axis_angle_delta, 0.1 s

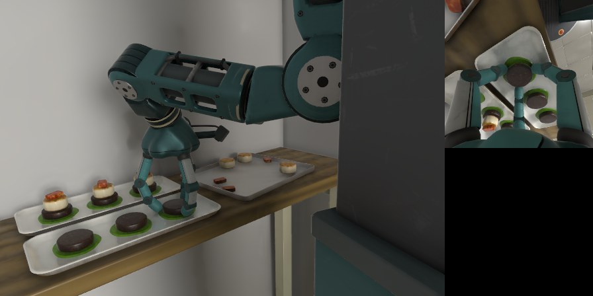R 306 134 25, 0 0 -100, -72 69 0, 50, tips 0 -32 153, 30 17 153, -29 16 153. Base. Camera -237 245 255, 91 -35 -24, -37 -93 -5

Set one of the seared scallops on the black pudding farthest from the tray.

position: 0.1 -0.1 1.0; gripper: 6.0; thumb: 0.0 -0.6 0.0; index: 0.5 0.3 0.0; middle: -0.5 0.3 0.0
base: 0.0 0.0 0.0
